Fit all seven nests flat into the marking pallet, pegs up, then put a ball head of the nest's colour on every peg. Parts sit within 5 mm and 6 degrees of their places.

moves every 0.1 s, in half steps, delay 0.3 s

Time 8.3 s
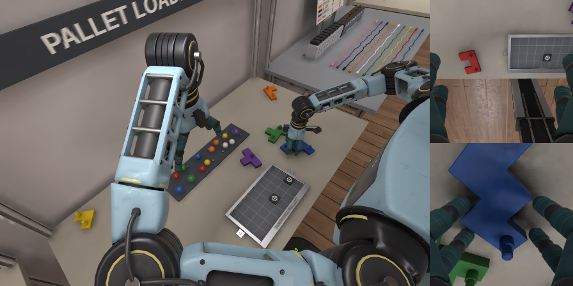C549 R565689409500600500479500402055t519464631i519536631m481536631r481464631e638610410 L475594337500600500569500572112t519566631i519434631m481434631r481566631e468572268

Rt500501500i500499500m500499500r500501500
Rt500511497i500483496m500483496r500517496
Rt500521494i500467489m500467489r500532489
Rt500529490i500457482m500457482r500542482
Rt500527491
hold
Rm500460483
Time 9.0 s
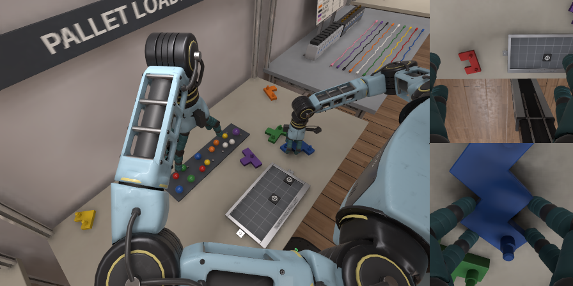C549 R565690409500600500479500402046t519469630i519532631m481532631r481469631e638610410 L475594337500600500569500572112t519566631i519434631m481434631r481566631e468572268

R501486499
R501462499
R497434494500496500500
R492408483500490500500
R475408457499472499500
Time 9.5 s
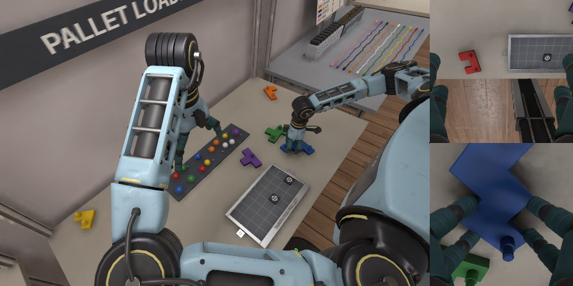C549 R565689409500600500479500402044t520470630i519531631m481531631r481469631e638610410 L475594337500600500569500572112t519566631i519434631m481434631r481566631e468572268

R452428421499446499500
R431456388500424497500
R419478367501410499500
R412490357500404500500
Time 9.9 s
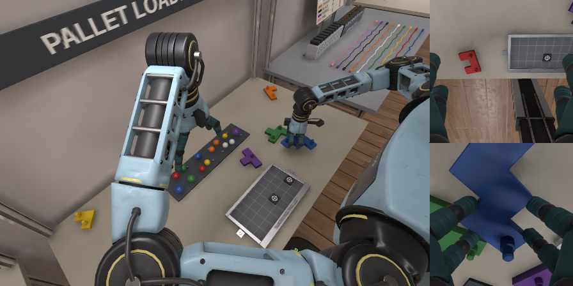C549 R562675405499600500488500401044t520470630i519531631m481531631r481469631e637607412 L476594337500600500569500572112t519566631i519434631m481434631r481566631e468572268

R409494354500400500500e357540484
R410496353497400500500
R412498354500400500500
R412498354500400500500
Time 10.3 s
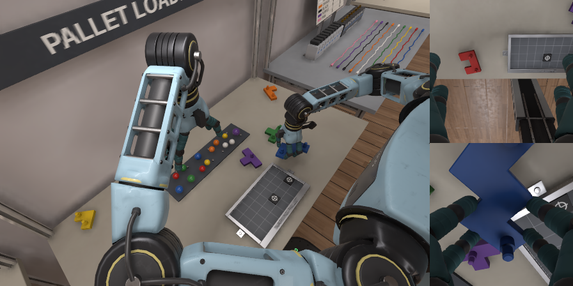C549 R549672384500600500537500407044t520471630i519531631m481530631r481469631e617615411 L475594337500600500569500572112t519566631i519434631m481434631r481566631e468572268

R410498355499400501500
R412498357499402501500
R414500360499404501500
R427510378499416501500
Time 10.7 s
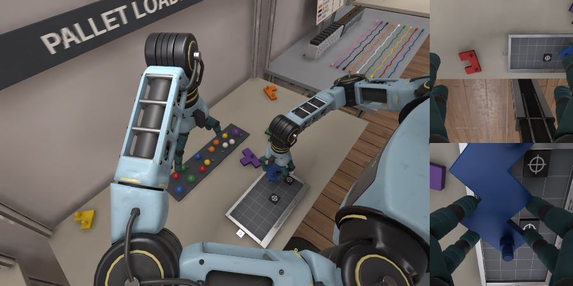C549 R533672361501600500582499442044t520471630i519531631m481530631r481469631e592618404 L475594336500600500569500572112t519566631i519434631m481434631r481566631e468572268

R447530406499436501500
R468546442499460501500t498525492i501460483m501461483r501540483
R486556472i501460483m501461483r501540483
R496550490i501460483m501461483r501540483
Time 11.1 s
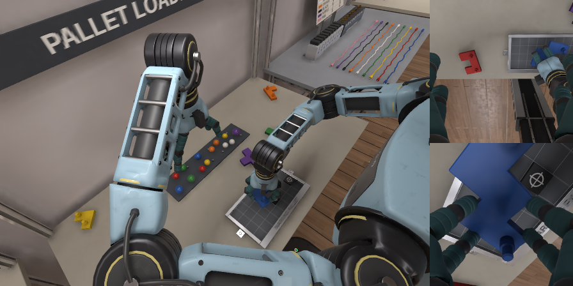C549 R519673339502600500600498491044t520471630i519531631m481530631r481469631e572618390 L475594336500600500569500572112t519566631i519434631m481434631r481566631e468572268

R501532499499498504500i501460482m501461483r501539483
Ri502460482m502461483r502539483
Ri502460482m502461483r502539483
Ri502460482m502461483r502539483
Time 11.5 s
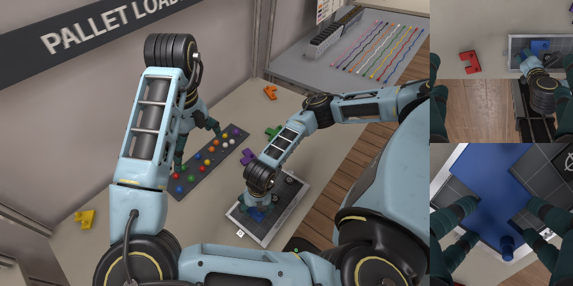C549 R516681334502600500600498504044t520471630i519531631m481530631r481469631e570620386 L475594336500600500569500572112t519566631i519434631m481434631r481566631e468572268

Ri502460482m502461483r502539483
Ri502460482m502461483r502539483
Ri502460482m502461483r502539483
R503498503i502460482m502461483r502539483
Ri502460482m502461483r502539483
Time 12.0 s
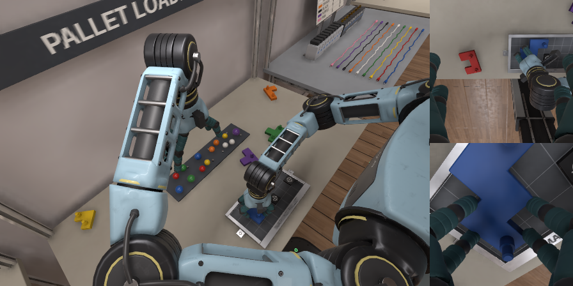C549 R516683334500600500600500504044t520471630i519531631m481530631r481469631e571620386 L475594336500600500569500572112t519566631i519434631m481434631r481566631e468572268

R504498501i502460482m502461483r502539483
R504498501i502460482m502461483r502539483
Ri502460482m502461483r502539483
Ri502460482m502461483r502539483
Ri502460482m502461483r502539483
R503500500i502460482m502461482r502539483
R503502500i503460482m503461482r503539483
R503506497501500499500i503460482m503461483r503539483
R503510497i503460482m503461483r503540483
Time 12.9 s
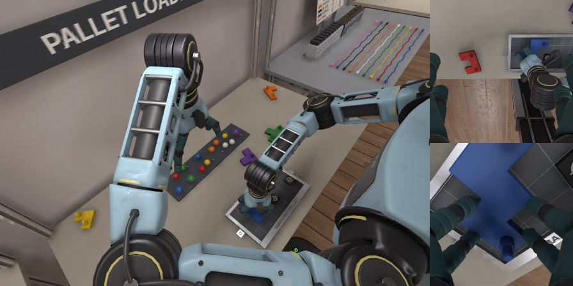C549 R516683334500600500600500504044t520471630i519531631m481530631r481469631e571620387 L475594336500600500569500572112t519566631i519434631m481434631r481566631e468572268

R504512499i503460482m503461483r503540483
R503512500501500501500i503460482m503461483r503540483
R503510500i503460482m503461483r503540483
R503510500i503460482m503461483r503540483
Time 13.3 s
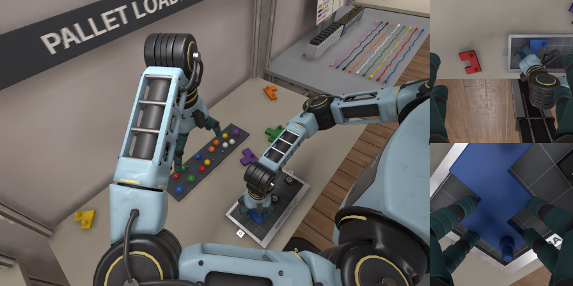C549 R516684334501600500600499504044t520471630i519531631m481530631r481469631e571621386 L475594336500600500569500572112t519566631i519434631m481434631r481566631e468572268

R503510500i503460482m503461483r503540483
R503512500i503460482m503461483r503540483
R503512500i503460482m503461483r503540483
Ri503460482m503461483r503540483
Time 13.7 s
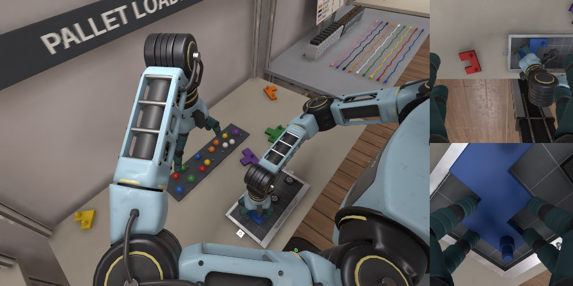C549 R516686334501600501600499504044t520471630i519531631m481530631r481469631e571621385 L475594336500600500569500572112t519566631i519434631m481434631r481566631e468572268

Ri503460482m503461483r503540483
Ri503460482m503461483r503539483
Ri503460482m503461483r503539483
Ri503460482m504461483r504539483
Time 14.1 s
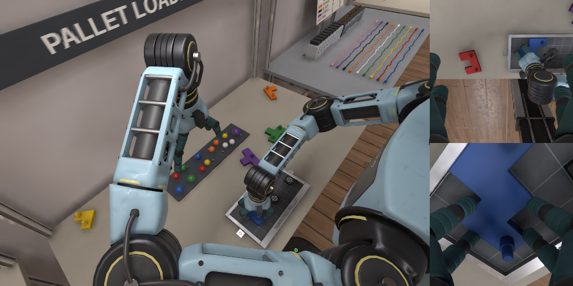C549 R516688334500600501600500504044t520470630i519531631m481530631r481469631e571622385 L475594336500600500569500572112t519566631i519434631m481434631r481566631e468572268

Rt497525492i504460482m504461483r504539483
R503498500i504460482m504461483r504539483
Ri504460482m504461483r504540483
Rt498525492i504460482m504461483r504540483
Ri504460482m504461482r504540483
Rt499515496i503474492m503475492r503525492
R503500500t500503499i500495499m500496499r500504499
Rt500498500i500502500m500502500r500498500
Rt500496500i500504500m500504500r500496500
Rt499492500i500508500m500508500r500493500
Rt499491501i500509500m500509500r500491500
Rt499492501i500508500m500508500
Rt499497501i500503500m500503500r500497500
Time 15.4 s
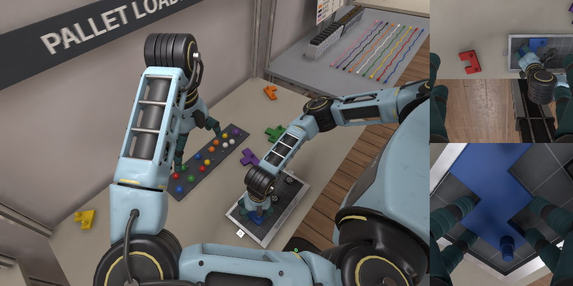C549 R516688334501600501600499504053t520466630i519535631m481535631r481465631e571622385 L475594336500600500569500572112t519566631i519434631m481434631r481566631e468572268

hold
Ri500499500
R503490500t500501500
R503472500
R503446503
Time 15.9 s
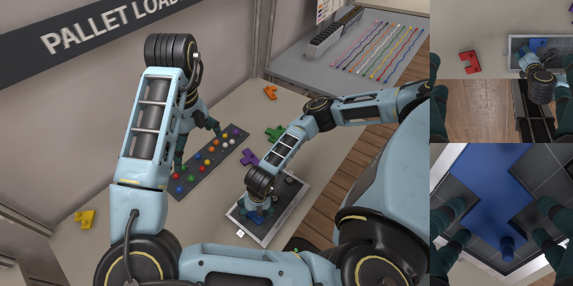C549 R516688334501600501600499504065t519459631i519541631m481541631r481459631e571622385 L475594336500600500569500572112t519566631i519434631m481434631r481566631e468572268

R503418508
R503406528500504500500t500494500i500505500m500505500r500495500
R504422569500510500500
R505448610500518500500t500495500
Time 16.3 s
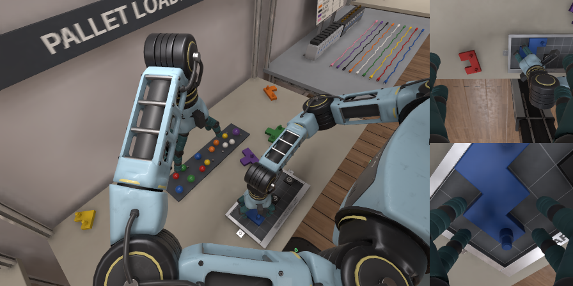C549 R516681335500600501600500504064t519460631i519541631m481541631r481459631e571619387 L475594336500600500569500572112t519566631i519434631m481434631r481566631e468572268

R506476643499522499500
R506494657499526499500
R508508661500526500500
R509518660500526500500
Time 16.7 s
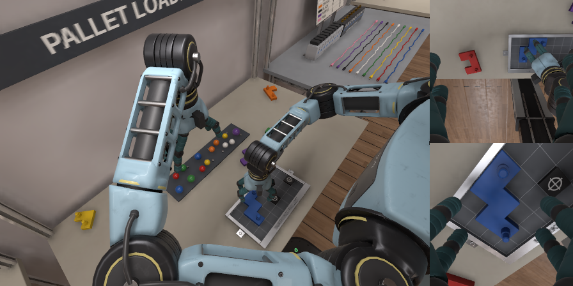C549 R516671349500600500600500496074t519454631i519545631m481545631r481455631e576614397 L475594336500600500569500572112t519566631i519434631m481434631r481566631e468572268

R508524656501524501500
R506526640503522500500
R507522612503518500500
R504516578501514501500
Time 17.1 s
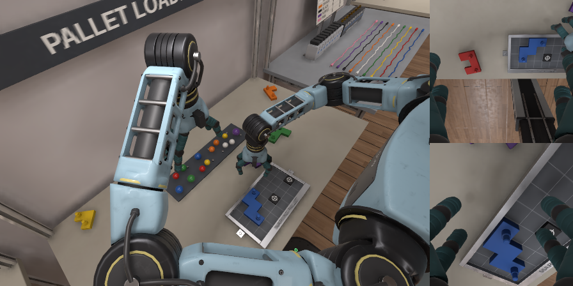C549 R518673375500600499598500482075t519454631i519545631m481545631r481455631e588612405 L475594336500600500569500572112t519566631i519434631m481434631r481566631e468572268

R504508544
hold
hold
hold
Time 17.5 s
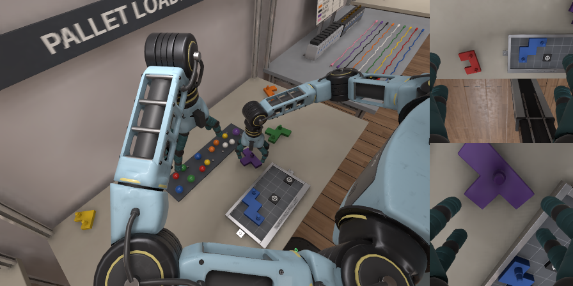C549 R518676391500600500596500473075t519454631i519545631m481545631r481455631e592611408 L475594337500600500569500572112t519566631i519434631m481434631r481566631e468572268

hold
hold
hold
R501500496
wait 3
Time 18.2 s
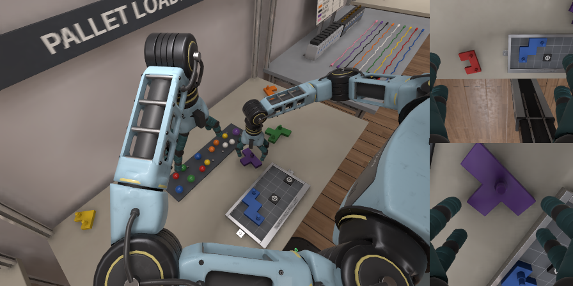C549 R518676391500600500596500473075t519454631i519545631m481545631r481455631e593611408 L475594336500600500569500572112t519566631i519434631m481434631r481566631e468572268

hold
R503516500
R503536500500498500500
R503554500
R501562499
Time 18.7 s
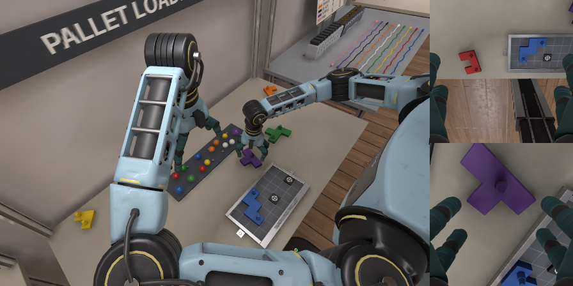C549 R518677391500600500596500473075t519454631i519545631m481545631r481455631e593612408 L475594336500600500569500572112t519566631i519434631m481434631r481566631e468572268

R501554499
R501542499
R504526499
hold
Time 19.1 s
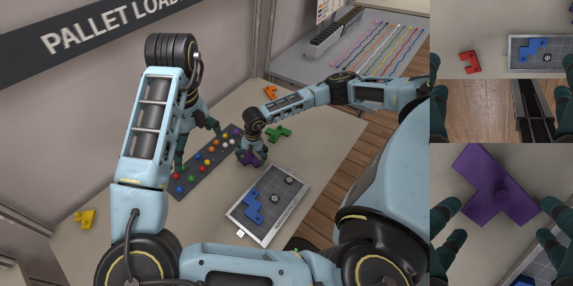C549 R518686391500600500596500474075t519454631i519545631m481545631r481455631e592615406 L475594336500600500569500572112t519566631i519434631m481434631r481566631e468572268

hold
Rt500505500i500495500m500494500r500506500
hold
Rt500505500i500495500
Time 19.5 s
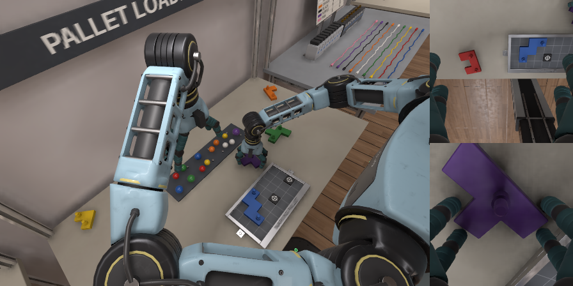C549 R518689391500600500596500474075t519454631i519545631m481545631r481455631e592616405 L475594336500600500569500572112t519566631i519434631m481434631r481566631e468572268

Rt500505500i500495500m500494500r500506500
Rt500505500i500495500m500494500r500506500
Rt499500500i500499500m500499500r500501500
Rt500510499i500483499m500483499r500516499
Rt500521496i500467493m500467493r500533493
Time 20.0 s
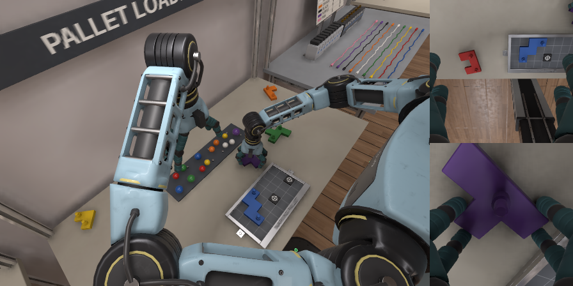C549 R518689391500600500596500474064t518460631i519540631m481540631r481460631e592616405 L475594336500600500569500572112t519566631i519434631m481434631r481566631e468572268

Rt500530492i500455485m500455485r500545485
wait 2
R501476499t499527494
R503450497500502500500
R507418493500508500500
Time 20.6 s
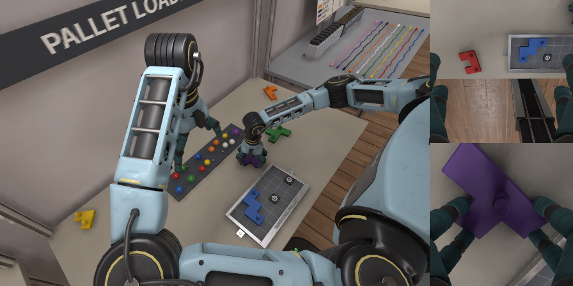C549 R518689391500600500596500474057t519464630i519537631m481537631r481463631e592616405 L475594336500600500569500572112t519566631i519434631m481434631r481566631e468572268

R516402482500518500500
R537416458500542500500
R557442432500566500500
R574472413499586499500
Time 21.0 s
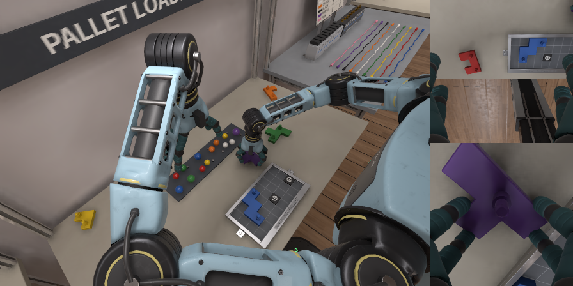C549 R519681390500600500596500471057t519464630i519537631m481537631r481463631e593613408 L475594336500600500569500572112t519566631i519434631m481434631r481566631e468572268

R581488403499594499500
R584496400499598499500
R584498400499600499500
R584500400499598499500
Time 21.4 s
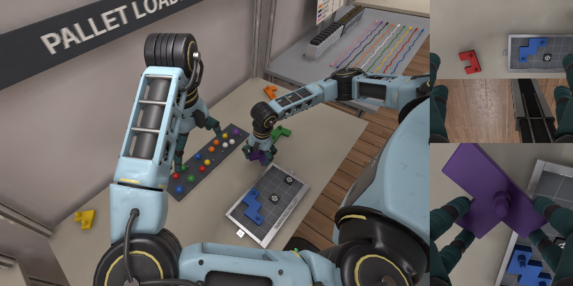C549 R527672380499600500579501439057t519464630i519537631m481537631r481464631e599614409 L475594336500600500569500572112t519566631i519434631m481434631r481566631e468572268

R578504406499594499500
R565522421499576499500
R550540442499556499500
R531554466499534499500
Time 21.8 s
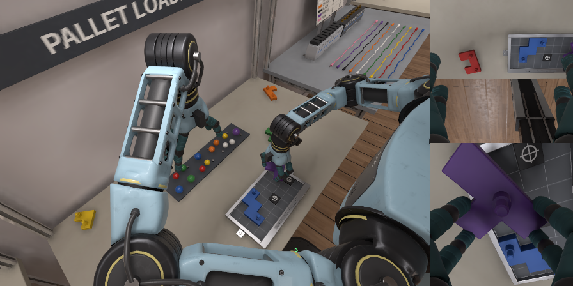C549 R540672364499600501535501406056t519464630i519537631m481537631r481464631e604621406 L475594336500600500569500572112t519566631i519434631m481434631r481566631e468572268

R517556483
R507540493
hold
hold
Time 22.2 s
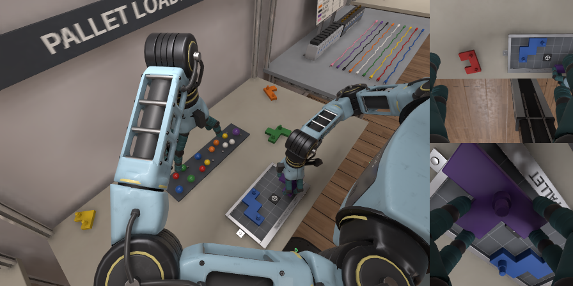C549 R547678355500600500505500400056t520464630i519537631m481537631r481464631e606627403 L475594336500600500569500572112t519566631i519434631m481434631r481566631e468572268

hold
hold
R501502499
R501506499499498501500
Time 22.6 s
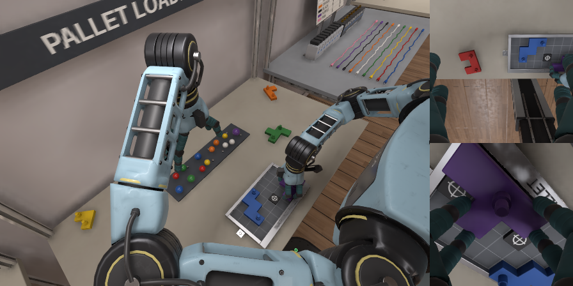C549 R548682354500600500503500400056t520464630i519537631m481537631r481464631e607628402 L475594336500600500569500572112t519566631i519434631m481434631r481566631e468572268

R501510499
R503512500
R503512500
R503512500
R501512499
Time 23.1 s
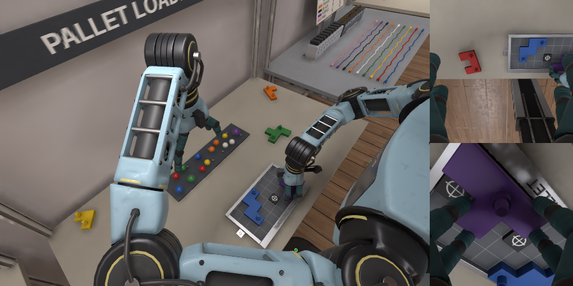C549 R547683354499600499504499400056t520464630i519537631m481537631r481464631e608628402 L475594336500600500569500572112t519566631i519434631m481434631r481566631e468572268

R501512499
R501510499
hold
R503502500
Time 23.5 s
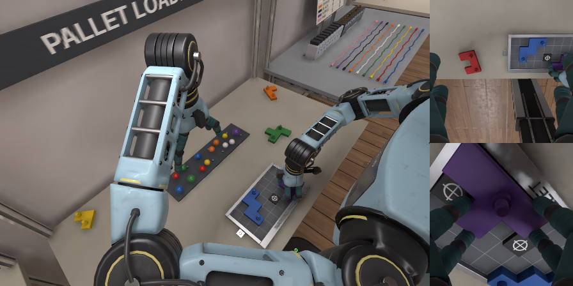C549 R548686354499600499504499400056t520464630i519537631m481537631r481464631e608629402 L475594336500600500569500572112t519566631i519434631m481434631r481566631e468572268

Rt499525494i501458485m501457484r501542485
Ri501458485m501457484r501542485
Ri501458485m501458484r501542485
Rt499519497i501467491m501467491r501533491
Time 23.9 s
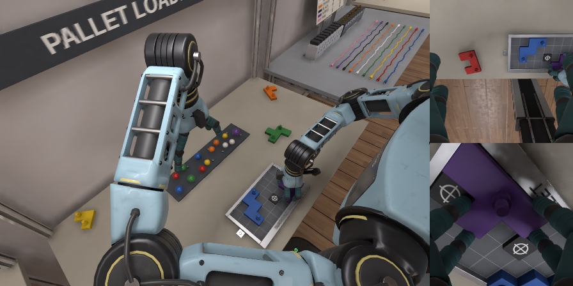C549 R548687354499600499504499400056t520464630i519537631m481537631r481464631e608629402 L475594336500600500569500572112t519566631i519434631m481434631r481566631e468572268

R501500499t499507500i500488499m500488499r500512499
Rt500499500i500501500m500501500r500499500
Rt500497500i500503500m500503500r500497500
Rt500495500i500505500m500505500r500495500
Rt499490500i500509500m500509500r500492500
Rt498490500i500509500m500509500r500491500
Rt498491500i500506500m500505500r500495500
Rt499499501i500501500m500501500r500499500
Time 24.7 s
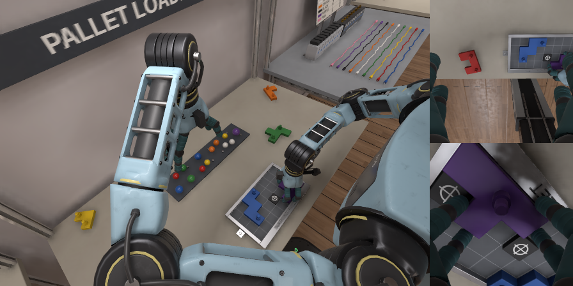C549 R548687354499600499504499400065t520460631i519541631m481541631r481459631e608629401 L475594336500600500569500572112t519566631i519434631m481434631r481566631e468572268

Rm500499500
R503494500t500503500i500498500
R503474500m500499500
R501450501t500505500i500495500m500495500r500505500
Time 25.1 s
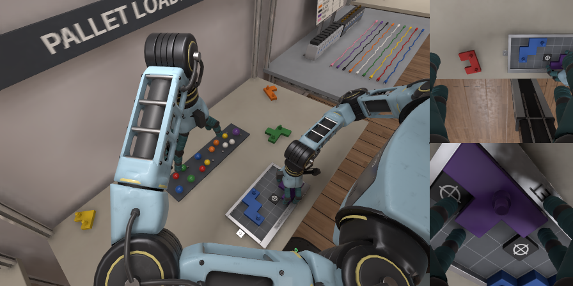C549 R548687354499600499504499400079t518452631i519547631m481547631r481453631e608629401 L475594336500600500569500572112t519566631i519434631m481434631r481566631e468572268

R503420511t500505500
R504406530t500505500i500495500r500505500
R511422574500498500500t500501500i500499500m500499500r500501500
R516450616501496499500t500506500i500490500m500490500r500510500
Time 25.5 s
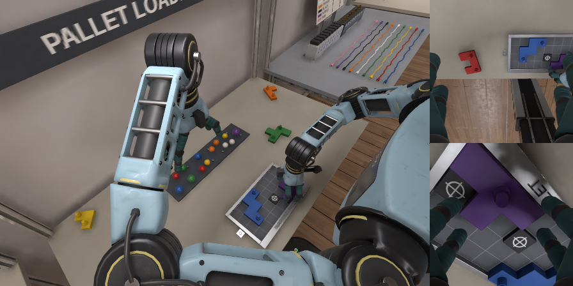C549 R548680355499600499504499400071t518456631i519544631m481544631r481456631e608627403 L475594336500600500569500572112t519566631i519434631m481434631r481566631e468572268

R521478651501494499500t500501500i500498500m500497500r500502500
R523492668501494499500t500506500i500492500m500492500r500508500
R523502671501492499500t500499500i500502500m500502500r500497500
R523506671
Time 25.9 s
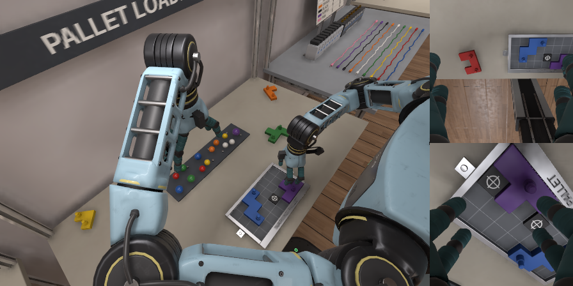C549 R550670370499600499506499400060t518461631i519538631m481538631r481462631e616619409 L475594336500600500569500572112t519566631i519434631m481434631r481566631e468572268

R522512670503494500500t500497500
R522516670503494500500
R523520666503492500500
R522522658
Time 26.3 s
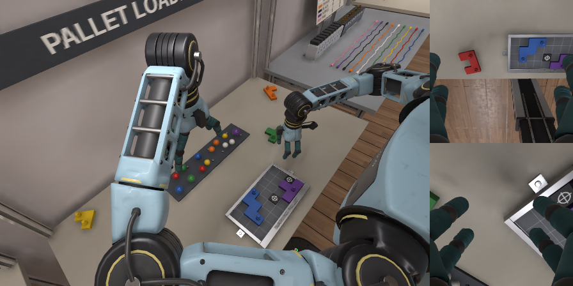C549 R553671398500600499510499400062t518461631i519539631m481539631r481461631e628610412 L475594337500600500569500572112t519566631i519434631m481434631r481566631e468572268

R519520630501496501500
R514514596501496501500
R508508557
hold
